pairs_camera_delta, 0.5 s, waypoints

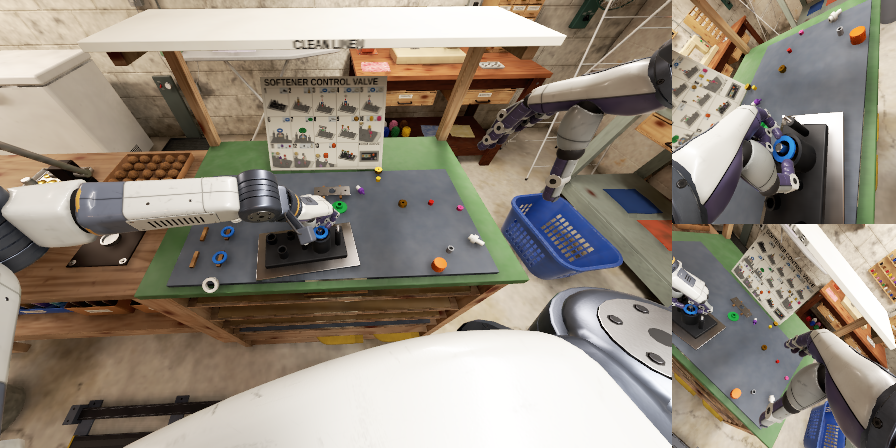R 256 -84 317, 0 61 79, -31 -76 58, 96, tips 15 -12 123, 21 106 124, 4 106 125, -13 107 122, -28 104 102. L -40 24 566, 2 61 80, -73 55 -40, 19, tips 17 -23 107, 17 -70 108, 6 -45 64, -10 -43 57, -22 -41 52. Base. Head -18 53. Camera 1396, 0 -61 -79

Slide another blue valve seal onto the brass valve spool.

R: position x=+0 y=+0 z=+0 | L: position x=+0 y=+0 z=+0 grip=+6 thumb thumb_x=-1 thumb_y=+5 thumb_z=+0 index index_x=+0 index_y=-5 index_z=+0 middle middle_x=+0 middle_y=+0 middle_z=+1 ring ring_x=+0 ring_y=+0 ring_z=+0 little little_x=+0 little_y=+0 little_z=+0
